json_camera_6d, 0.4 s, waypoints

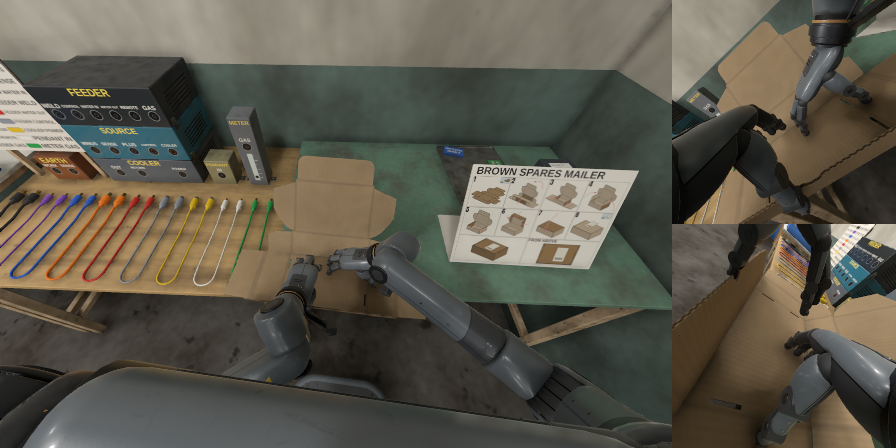R 45 156 720, 1 59 81, -93 -29 23, 96, tips 17 -20 118, 30 113 119, 6 115 120, -19 114 117. L -64 165 638, 2 45 90, -12 89 -44, 96, tips 16 14 121, 29 -103 124, 6 -108 123, -18 -103 121. Base. Camera 1462, 0 -61 -80
{"right": {"position": [0.045, 0.156, 0.720], "rotation": [-0.372, 0.750, -0.546, -0.928, -0.294, 0.229], "gripper": 0.096, "thumb": [0.017, -0.020, 0.118], "index": [0.030, 0.113, 0.119], "middle": [0.006, 0.115, 0.120], "ring": [-0.019, 0.114, 0.117]}, "left": {"position": [-0.064, 0.165, 0.638], "rotation": [0.993, 0.094, -0.071, -0.116, 0.890, -0.440], "gripper": 0.096, "thumb": [0.016, 0.014, 0.121], "index": [0.029, -0.103, 0.124], "middle": [0.006, -0.108, 0.123], "ring": [-0.018, -0.103, 0.121]}, "base": [0.000, 0.000, 0.000]}

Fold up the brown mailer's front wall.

{"right": {"position": [0.049, 0.167, 0.728], "rotation": [-0.367, 0.740, -0.564, -0.929, -0.253, 0.271], "gripper": 0.096, "thumb": [0.017, -0.020, 0.118], "index": [0.030, 0.113, 0.119], "middle": [0.006, 0.111, 0.123], "ring": [-0.018, 0.114, 0.117]}, "left": {"position": [-0.060, 0.152, 0.662], "rotation": [0.992, 0.101, -0.069, -0.121, 0.706, -0.698], "gripper": 0.076, "thumb": [0.017, -0.007, 0.126], "index": [0.027, -0.091, 0.126], "middle": [0.006, -0.097, 0.125], "ring": [-0.017, -0.096, 0.121]}, "base": [0.000, 0.000, 0.000]}
